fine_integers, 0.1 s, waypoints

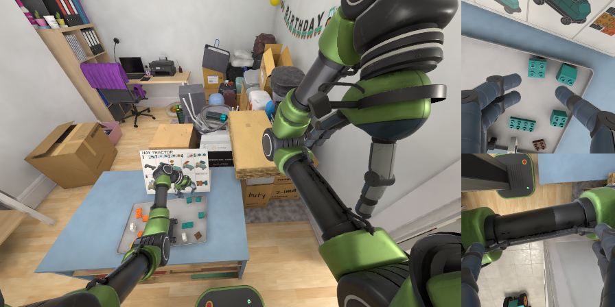R 275 -199 1501, 0 0 -100, 100 0 0, 126, tips 0 -75 146, 12 74 147, -12 74 147. L 632 217 879, 0 0 -100, 20 -98 0, 40, tips 0 29 145, 12 -28 146, -12 -28 146. Base. Camera 117 -6 1703, 71 -6 -70, -8 -100 0
27535,-19853,150123,-22200,-22197,41,12610,0,-7484,14559,1152,7361,14675,-1151,7361,14675,63163,21710,87944,31252,3154,-1,4014,0,2920,14550,1151,-2805,14611,-1151,-2804,14611,0,0,0

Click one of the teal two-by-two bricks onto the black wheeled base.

27569,-19945,150104,-22208,-22194,34,12610,0,-7483,14560,1152,7360,14675,-1151,7360,14675,63187,21654,85947,31253,3155,-6,3972,0,2874,14555,1152,-2810,14714,-1151,-2810,14714,23,-51,1
